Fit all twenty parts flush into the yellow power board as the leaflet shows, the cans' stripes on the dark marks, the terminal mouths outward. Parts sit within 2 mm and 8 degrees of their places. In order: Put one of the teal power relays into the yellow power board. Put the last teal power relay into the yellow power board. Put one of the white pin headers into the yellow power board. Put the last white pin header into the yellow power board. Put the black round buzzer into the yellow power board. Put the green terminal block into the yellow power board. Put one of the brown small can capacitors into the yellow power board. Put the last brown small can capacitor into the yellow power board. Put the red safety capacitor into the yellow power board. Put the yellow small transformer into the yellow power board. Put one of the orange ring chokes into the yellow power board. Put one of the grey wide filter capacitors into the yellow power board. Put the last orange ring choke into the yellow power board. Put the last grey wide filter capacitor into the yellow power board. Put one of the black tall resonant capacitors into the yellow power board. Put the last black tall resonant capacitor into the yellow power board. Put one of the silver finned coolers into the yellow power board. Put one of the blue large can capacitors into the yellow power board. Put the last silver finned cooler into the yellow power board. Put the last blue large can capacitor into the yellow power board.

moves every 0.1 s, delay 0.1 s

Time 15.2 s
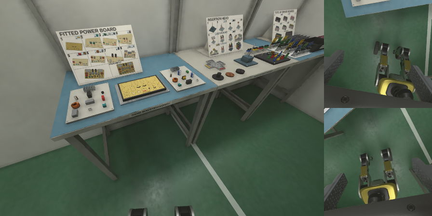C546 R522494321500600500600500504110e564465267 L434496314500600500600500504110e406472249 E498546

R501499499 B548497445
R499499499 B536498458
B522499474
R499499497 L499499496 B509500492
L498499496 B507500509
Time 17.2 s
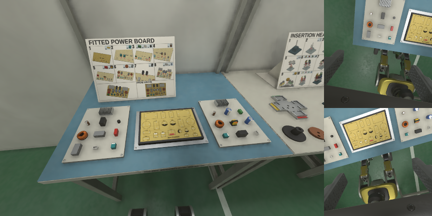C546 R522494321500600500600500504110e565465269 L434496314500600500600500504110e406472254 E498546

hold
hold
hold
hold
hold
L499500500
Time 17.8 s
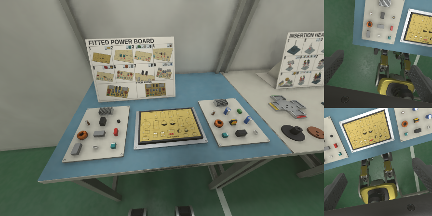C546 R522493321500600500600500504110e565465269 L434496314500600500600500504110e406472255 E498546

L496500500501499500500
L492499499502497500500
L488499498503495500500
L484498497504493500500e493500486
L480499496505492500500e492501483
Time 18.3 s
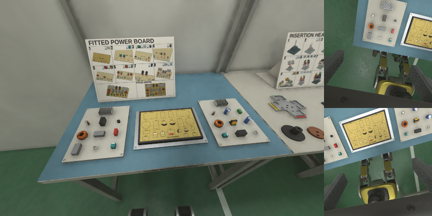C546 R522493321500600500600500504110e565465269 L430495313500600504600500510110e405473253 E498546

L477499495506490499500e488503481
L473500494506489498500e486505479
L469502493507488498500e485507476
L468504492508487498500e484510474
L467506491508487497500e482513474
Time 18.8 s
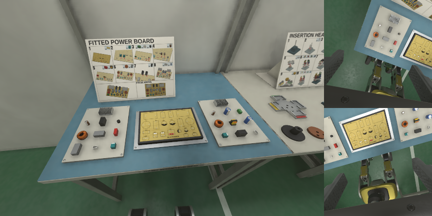C546 R522493321500600500600500504110e565465269 L416496310501599515595495529110e398475242 E498546

L466509490508487496500e481516474
L466513491508487495500e481519473
L468516492508487494500e481523475
L471520493508488493500e481527477
L475524495507490492500e481530479
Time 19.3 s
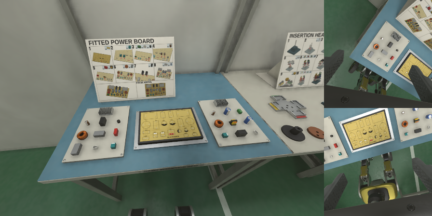C546 R522493321500600500600500504110e565465269 L398502306505595531584480550110e388484228 E498546

L480528498507492491500e481533483
L486531501506493491500e482536487
L493533505506495491500e483538493
L501535509505498491500
L510538513503501491500
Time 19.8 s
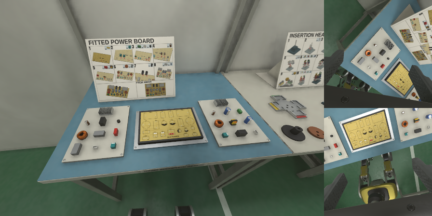C546 R522493321500600500600500504110e565465269 L390519306516588544572459556110e378503219 E498546

L518542516501503492500e487540513
L526544517499504493500e489539520
L533545517496506494500e492534525
L537547515494507496500e494529529
L541547512492507498500e498528531
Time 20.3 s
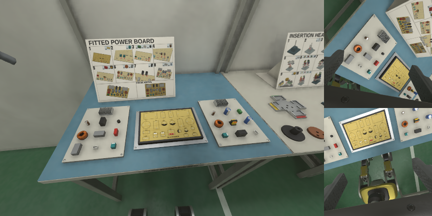C546 R522493321500600500600500504110e565465269 L403542315531586540570451552110e371524227 E498546

Re499499500 L543546508491508499500e500522533
L544544504490509501500e502517534
L544539501491511503500e504512535
L543537497492511504500e507510534
L541533494493511506500e508509533
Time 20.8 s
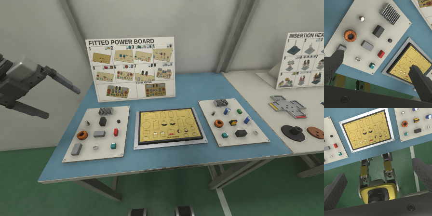C546 R522494321500600500600500504110e565464269 L427566318534592520579460546110e372535246 E498546

L538530491494511507500e510505533
L535527490496511507500e510501529
L530524489496510508500e511499528
L526521488497510508500e512496527
L521519488498510508500e512494524
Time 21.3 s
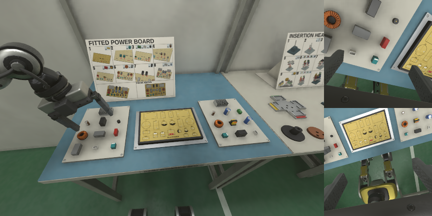C546 R522494321500600500600500504110e565465269 L446581313523597505592476532110e377537263 E498546

L517517489499509508500e511495521
L514515489499508508500e510494519
L511513489499507508500e511495518
L507511491500506507500e511495515
L505509492500505506500e508492512
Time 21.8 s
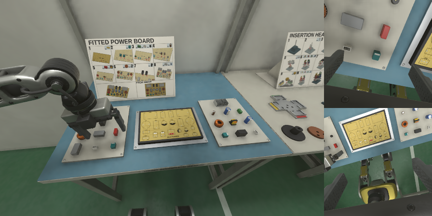C546 R522493321500600500600500504110e564465269 L454589307509600500598491518110e383534274 E498546

L504507494500505505500e507493510
L502506495500504504500e506496508
L501505496500503503500e505497505
L501503497500501502500
hold
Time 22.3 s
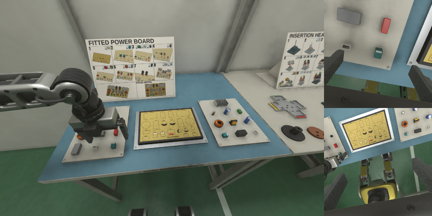C546 R522493321500600500600500504110e565465269 L455593304501600500599499511110e387531279 E498546

hold
hold
L500502500500501500460
L500506500500501500460
L500511500500500500460
L500515500500500500460
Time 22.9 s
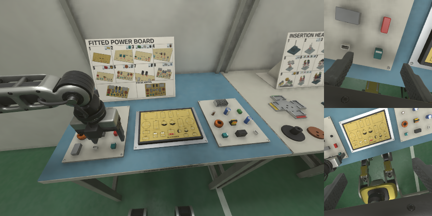C546 R522493321500600500600500504110e564465269 L455595304500600500600500510070e387532280 E498546

L500513499500500500460
L500509500500500500485
L500508500
L500510500
L500511500
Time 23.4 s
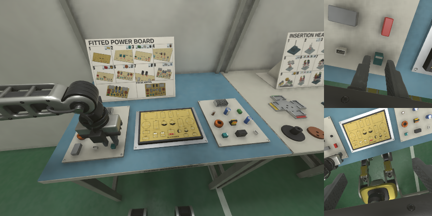C546 R522493321500600500600500504110e564465269 L455601304500600500599500510026e388535280 E498546

L500511500
L500508500
L500505500500500500474
hold
L500501500
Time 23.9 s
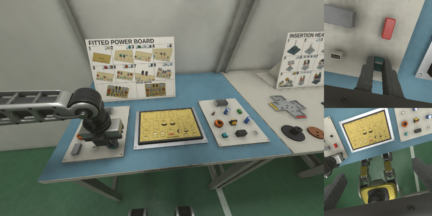C546 R522493321500600500600500504110e565465269 L455605304500600500599500510015e388537280 E498546

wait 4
R502496500500502500460 L500496500
R505494499500505500460e504502502 L500490500
R509502498500510500460e513503502 L502489500
R514514498500514500460e522504501 L505492501
R518526498500518500467e532508502 L510493503
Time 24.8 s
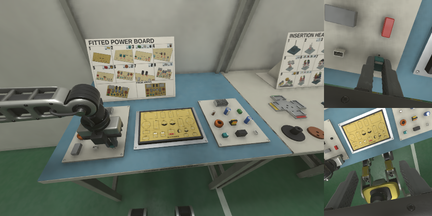C546 R524493321500600500600500496059e567465269 L455602304500600500599500510014e388536280 E498546

R521535498500521500500e539514505 L515493505
R522540497500522500500e542519507 L519494506
R522543497500523500500e539520505 L522494506
R522546497500523500500e536521504 L523494506
R522548496499523500500e535524505 L523495507
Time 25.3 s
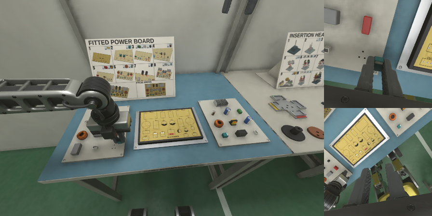C546 R535511319500600500591500459026e587473271 L464598306500600500599500510014e395535287 E498546

R522551497500523500500e533525503 L522496507
R522555497500523500500e531528502 L522497507
R522558496500522500500e529530502 L523498506
R522561497500522500500e527532503 L523498507
R522564497500523500500e525534503 L523499507
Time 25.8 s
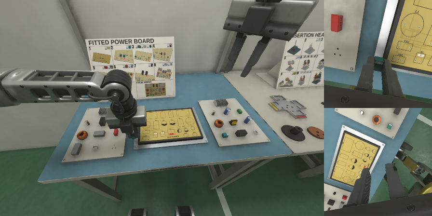C546 R547540317500600500566500425026e604487273 L476596310500600500599500510014e406534296 E498546

R521567497500523500500e525540503 L522501506
R521569496500523500500e524546503 L523502506
R521570497500522500500e522549501 L522502507
R519566497500519500500e516541499 L520502506
R516559498500516500500e512535498 L516503504
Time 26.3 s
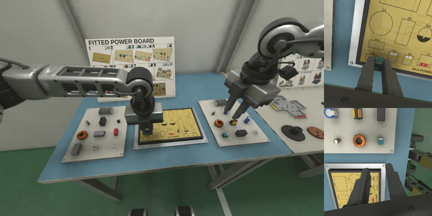C546 R559577316500600500529500404026e617510275 L488597313500600500599500510014e418535302 E498546

R511548498501511500500 L511504503
R507537499501507500500 L506505502
R502520500 L503504501
R500506500500501500500
R500500500
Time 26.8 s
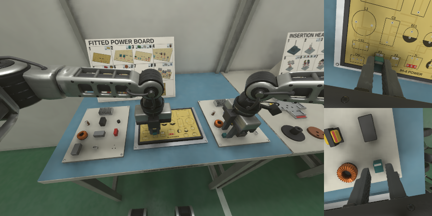C546 R564601315500600500511500401026e619522275 L494599315500600500599500510014e423536304 E498546

hold
R500500500
R500503499 L500503500
R501506498 L500505499
R501508499e502508499 L500506499
R500508500e500509501 L500505500
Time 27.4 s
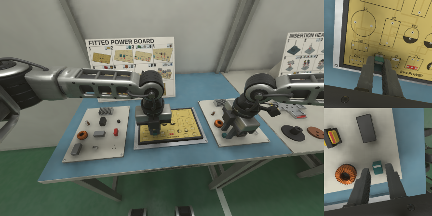C546 R564602314500600500510500401026e620522275 L494600315500600500599500510014e423537304 E498546

R500507500e500507501 L500505500
R500505500500500500474e500503501 L500506500
hold
R500502501
hold
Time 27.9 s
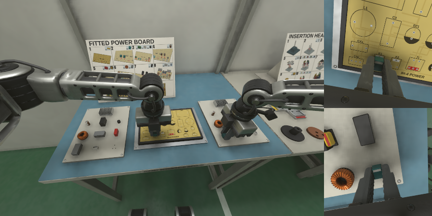C546 R564606315500600500510500401014e620526276 L494601315500600500599500510014e423538304 E498546

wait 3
L501503500
L501501500
L501500501
L501501501
L500503500
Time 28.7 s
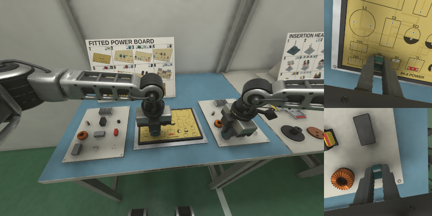C546 R564605315500600500510500401014e620526276 L494601315500600500599500510014e423538304 E498546

L500505500
hold
hold
L500502500500500500510
L500502500500500500505
hold
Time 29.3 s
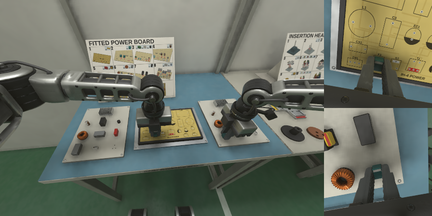C546 R564605315500600500510500401014e620526276 L494602315500600500599500510016e424538304 E498546

hold
R500500500 L500499500
R500496500 L500497500
R499490500 L500493500
R495488500500497500500 L500490500
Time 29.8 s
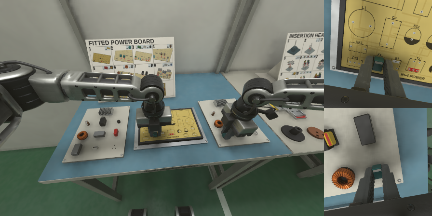C546 R564604314500600500510500401014e620525275 L494602315500600500599500510019e423538303 E498546

R490489500500492500500 L499488500
R480490500500485500500 L495488499
R469490501500478500500 L488490498
R459490501500471500500 L477493495
R453490501500467500500e468489534 L467495493500500500507
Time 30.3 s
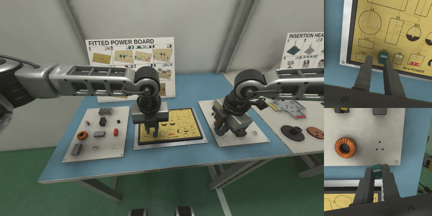C546 R553598315500600500536500407014e616523281 L490596314500600500599500510019e421535303 E498546

R451491501500465500500e463488534 L457497490
R450492501500464500500e460491532 L451499488
R450494500500464501500e461495528 L448502488
R450496500500464501500e458498526 L447504488
R450498501500465500500e456500524 L447505488
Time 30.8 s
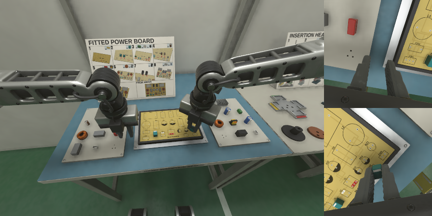C546 R529594315500600500583500444014e596517298 L469595309500600500599500510026e399533291 E498546

R451499501500465500500e457502520 L448507488
R457501500500469501500e460504515 L454509489
R465502500500475501500 L462509491
R476504501500482500500 L474509494
R486506501500489500500 L484509496
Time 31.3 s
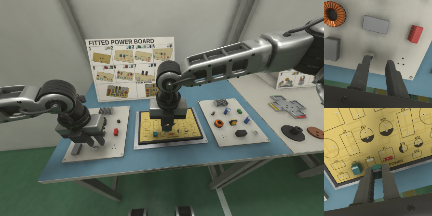C546 R504594315500600500600500503014e574519308 L441599303500600500599500510026e380534269 E498546

R494504501 L493506498
hold
R500500500500500500500
hold
R500501500
R501505500 L500502501
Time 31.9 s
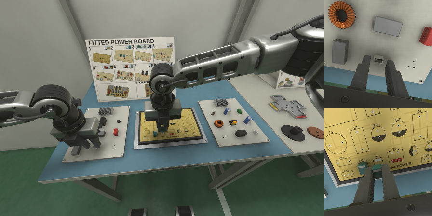C546 R501595315500600500599500510014e570520309 L439601302500600500599500510026e378535265 E498546

R501509499 L500505500
R501512499 L500507500
R500512499 L500507500
R500509500 L501506500
R500505501 L501504500500500500474
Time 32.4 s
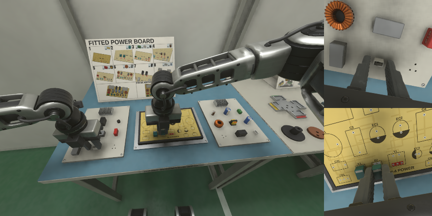C546 R502600315500600500599500510014e570523310 L439604302500600500599500510026e378536265 E498546

R500505500 L500503500
R500505500
R500503500
R500502500
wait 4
R500500500
hold
hold
hold
R500500500500500500510
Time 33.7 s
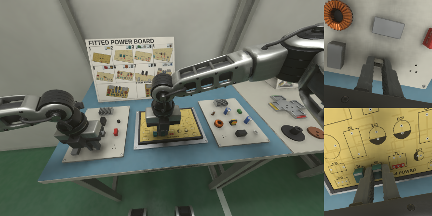C546 R502602315500600500599500510014e570524310 L439605302500600500599500510015e378536265 E498546

R500500500500500500505
hold
hold
L500500500
R500497500 L500494500
R500494500 L501489500
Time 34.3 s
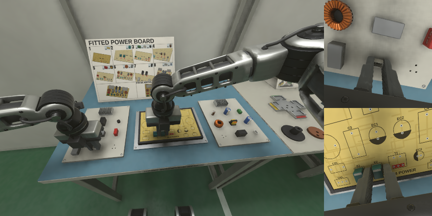C546 R502602315500600500599500510019e570524310 L439605302500600500599500510015e378536265 E498546

R500489500 L505489501
R502488500 L512491501
R507489500 L522492503
R515491501 L531492505
R527492501 L539492506
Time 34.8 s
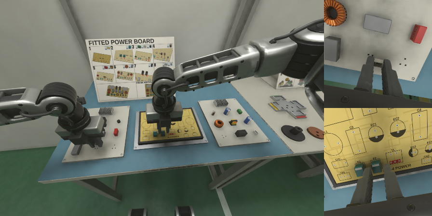C546 R503597315500600500600500510019e572521309 L444600303500600500599500510015e381535270 E498546

R538493501 L543492507
R549494501 L545493507e532497537
R555495502 L545494506
R556497502 L545495506
R556499502e545500468 L545496506
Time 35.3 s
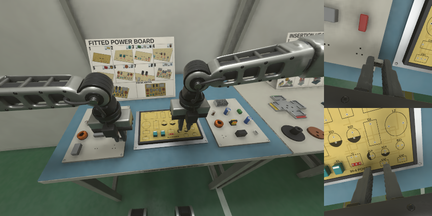C546 R525593316500600500599500510019e593519301 L467596306500600500599500510015e397534289 E498546

R556500502e544502464 L545497507
R556500501e539504462 L545498507
R556502501 L545499507
R556504502 L544500506
R556505502 L544501506
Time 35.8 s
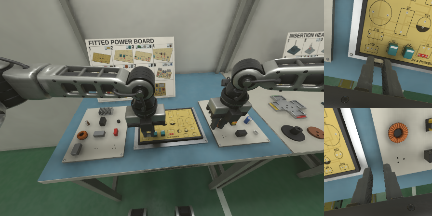C546 R555593317500600500599500510019e616521281 L491594310499600500599501510015e420535303 E498546

R556506502 L545503506
R556508502 L545503507
R553510502 L543504506
R547510501 L537505505
R537510501 L529506504
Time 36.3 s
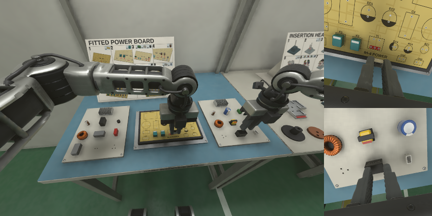C546 R585597318500600500599500510019e627528261 L515596313499600500599501510015e444536307 E498546

R524509501 L519507503
R513508501 L510506502
R505505501 L504503501
hold
R500500500
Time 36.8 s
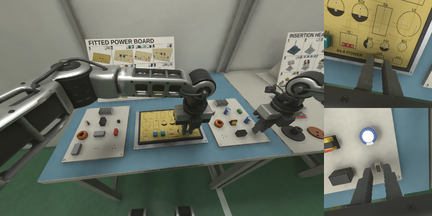C546 R597602318500600500599500510019e629530255 L525598314500600500599500510015e453538306 E498546

hold
L499502500
R500503500 L500505500
R500505500 L500506500
R500507500 L500506500
R500507500 L500505500
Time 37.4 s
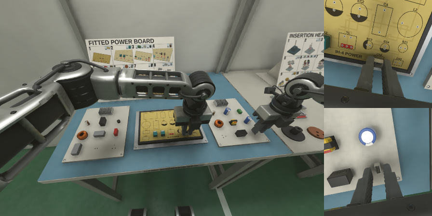C546 R597603318500600500599500510019e628530256 L525600314500600500599500510015e453539306 E498546

R500505500 L500505501
R500503500500499500481 L500505500
R500502500 L500503500
R500502500
hold
